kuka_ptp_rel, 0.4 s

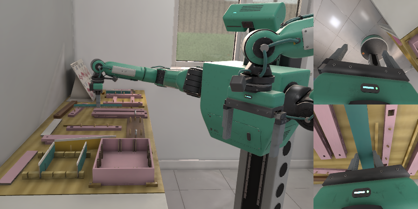R joints 108 112 -97 94 -96 100 10, 285 -766 111, 0 0 -100, 48 88 0, 42. L joints -21 135 38 123 130 -75 51, 433 251 275, 0 0 -100, 0 -100 0, 110. Torso joints 518. Base. Camera 964 573 506, -61 -75 -25, -78 62 4

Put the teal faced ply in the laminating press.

R: PTP_REL {A1 -3.51, A2 4.56, A3 2.61, A4 9.76, A5 2.06, A6 -0.39, A7 -11.76}
R: GRIP(39.8)
